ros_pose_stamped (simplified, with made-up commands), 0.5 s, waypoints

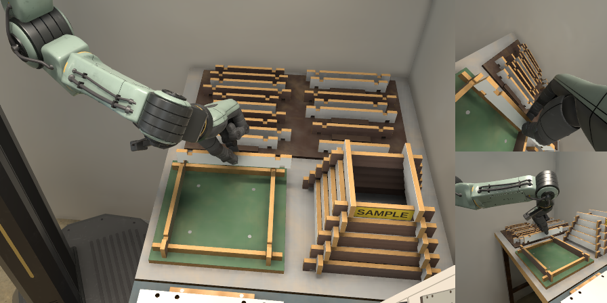R 383 -239 111, 39 -17 -91, 51 86 6, 0, tips 20 45 149, 22 68 150, 8 54 76, -14 51 67. Base. Camera 160 -864 818, 22 65 -73, 94 -34 -2
pose: {position: {x: 0.3827, y: -0.2385, z: 0.1114}, orientation: {x: 0.267, y: 0.939, z: -0.027, w: 0.213}}
gripper: {position: 0.0000}
thumb: {thumb_x: 0.0195, thumb_y: 0.0448, thumb_z: 0.1485}
index: {index_x: 0.0220, index_y: 0.0676, index_z: 0.1502}
middle: {middle_x: 0.0079, middle_y: 0.0541, middle_z: 0.0760}
ring: {ring_x: -0.0136, ring_y: 0.0515, ring_z: 0.0674}
base: {forward: 0.0000, left: 0.0000, turn_left: 0.000}

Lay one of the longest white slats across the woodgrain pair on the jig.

pose: {position: {x: 0.3106, y: -0.3525, z: 0.1079}, orientation: {x: 0.267, y: 0.941, z: -0.021, w: 0.207}}
thumb: {thumb_x: 0.0211, thumb_y: 0.0549, thumb_z: 0.1455}
index: {index_x: 0.0235, index_y: 0.0573, index_z: 0.1467}
middle: {middle_x: 0.0079, middle_y: 0.0538, middle_z: 0.0761}
ring: {ring_x: -0.0136, ring_y: 0.0507, ring_z: 0.0679}
